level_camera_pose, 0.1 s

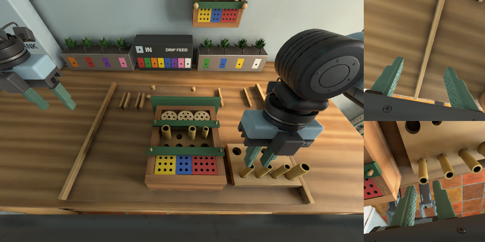R 164 307 124, -1 98 -21, 100 1 -2, 26. L -319 270 257, 1 100 1, 100 -1 -1, 61. Base. Head 0 53. Camera 436, 0 80 60, 100 0 0
R541577281499598479600501498026 L420568314501600501600499499061 B500500500 E500500

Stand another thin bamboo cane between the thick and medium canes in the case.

R541578281499598479600500498026
